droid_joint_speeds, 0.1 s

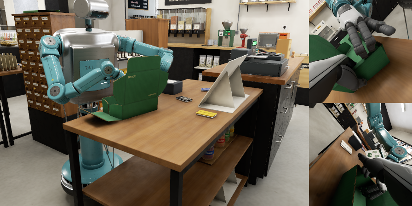R joints 48 11 -49 108 -131 70 155, 450 84 61, 24 22 -95, 6 97 24, 0, tips 65 96 80, 23 69 99, 5 73 106. L joints 81 42 -81 91 99 -58 -41, 516 126 25, 0 2 -100, -12 99 2, 5, tips 15 -37 124, 22 -57 125, 5 -58 124. Torso joints 244. Base. Camera 1520 -668 425, -73 61 -30, 64 77 0

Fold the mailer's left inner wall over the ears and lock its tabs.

[-0.02, 0.04, 0.01, 0.01, 0.02, -0.01, -0.03, 1.00, 0.000, 0.000, 0.000, 0.000, 0.000, 0.000, 0.000, 0.000, 0.000, 0.19, -0.17, -0.21, -0.07, -0.18, -0.14, 0.24, 1.00, 0.000, 0.000, 0.000, 0.000, 0.000, 0.000, 0.000, 0.000, 0.000, 0.000, 0.000, 0.000, 0.00]
